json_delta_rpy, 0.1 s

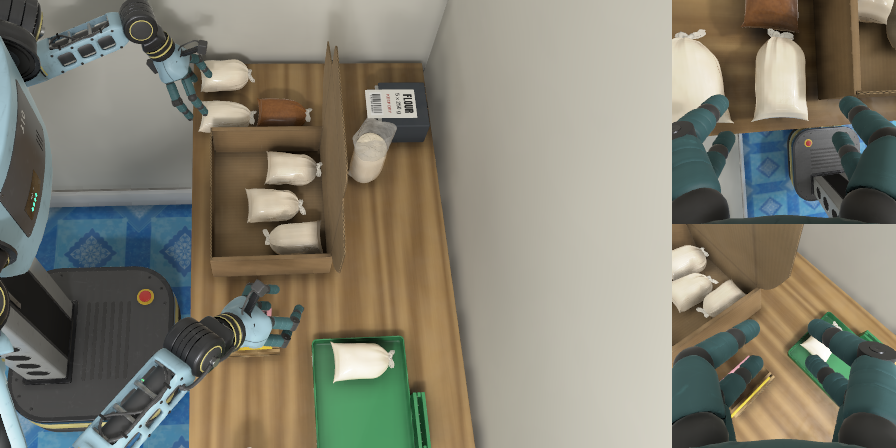R 498 -176 263, 60 45 -67, 70 -70 15, 39, tips 18 -28 131, 19 28 131, -19 28 131, -19 -28 131. L 336 365 109, 45 -16 -88, -6 -99 16, 93, tips 18 54 131, 19 -55 132, -19 -55 131, -19 55 132. Base. Camera 464 -545 1465, 10 40 -91, 99 -6 9

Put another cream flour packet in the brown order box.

{"right": {"grip": 0.36}, "left": {"position": {"x": 3.1, "y": -0.3, "z": -2.2}, "rotation": {"roll": 0.6, "pitch": 0.1, "yaw": -0.5}, "index": {"index_x": 0.0, "index_y": 1.2, "index_z": 0.0}, "middle": {"middle_x": 0.0, "middle_y": 1.6, "middle_z": 0.1}}}
